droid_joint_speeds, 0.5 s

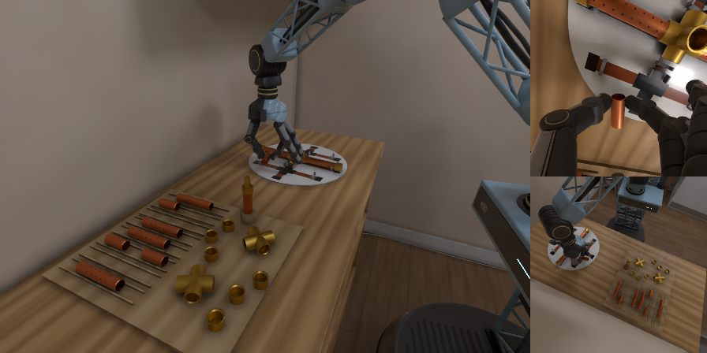R joints -14 43 -46 93 35 59 133, 737 -199 66, -1 1 -100, -100 -8 1, 16, tips 0 -21 176, 30 101 174, 0 18 178, -30 103 173. Torso joints 327. Base. Camera 498 631 437, 25 -85 -47, -96 -29 1

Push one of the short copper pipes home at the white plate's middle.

[0.24, -0.07, -0.15, 0.06, 0.00, 0.07, 0.02, 0.99, 0.000, 0.000, 0.000, 0.000, 0.000, 0.000, 0.000, 0.000, 0.000, 0.000, 0.000, 0.000, -0.001, 0.000, 0.000, 0.000]
